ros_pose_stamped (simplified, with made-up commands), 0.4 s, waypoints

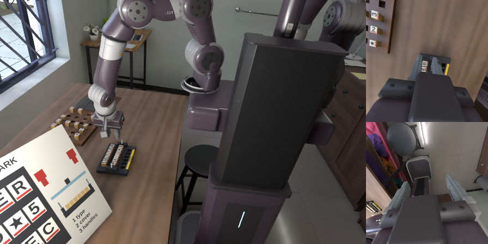R 305 -168 279, 0 0 -100, 0 -100 0, 94. L 19 490 76, 35 0 -94, 0 -100 0, 26. Base. Camera -739 223 661, 84 1 -54, 8 -99 10
right_pose: {position: {x: 0.3055, y: -0.1677, z: 0.2793}, orientation: {x: -1.000, y: 0.000, z: 0.000, w: 0.000}}
right_gripper: {position: 0.0940}
left_pose: {position: {x: 0.0187, y: 0.4898, z: 0.0757}, orientation: {x: -0.984, y: -0.002, z: -0.178, w: 0.001}}
left_gripper: {position: 0.0263}
base: {forward: 0.0000, left: 0.0000, turn_left: 0.000}

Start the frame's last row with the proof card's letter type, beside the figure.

right_pose: {position: {x: 0.3057, y: -0.1668, z: 0.2793}, orientation: {x: -1.000, y: 0.000, z: 0.000, w: -0.001}}
left_pose: {position: {x: 0.0688, y: 0.6245, z: 0.0744}, orientation: {x: -0.995, y: 0.021, z: -0.092, w: 0.024}}
base: {forward: 0.0000, left: 0.0002, turn_left: 0.000}
